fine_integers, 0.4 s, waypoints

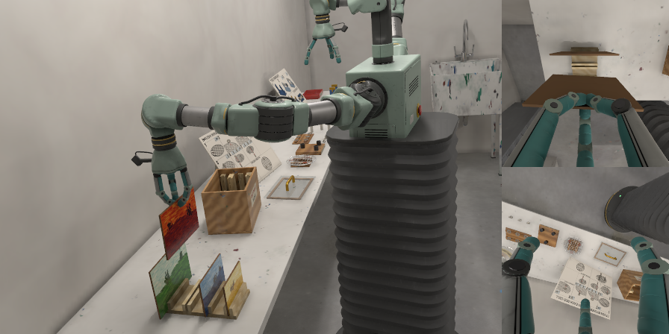R 371 -425 489, 0 0 -100, 0 100 0, 142, tips 0 -82 147, 71 41 147, -71 41 147. L 408 643 310, 0 -1 -100, 66 -75 1, 0, tips 0 7 145, 6 -1 145, -9 -6 147. Base. Camera -354 1520 786, 48 -81 -34, -87 -47 -13
37119,-42531,48850,17,-31395,0,14210,0,-8181,14668,7074,4072,14674,-7073,4072,14675,40825,64304,31024,29353,11015,22,5,0,722,14537,564,-136,14530,-925,-605,14663,0,0,0

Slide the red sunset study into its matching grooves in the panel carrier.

37101,-42505,48861,14,-31408,-7,14210,0,-8180,14669,7073,4070,14675,-7073,4070,14675,41326,63108,31323,29372,11028,-40,2102,0,-1212,13295,-1947,1071,12429,1830,1021,12468,0,0,-1
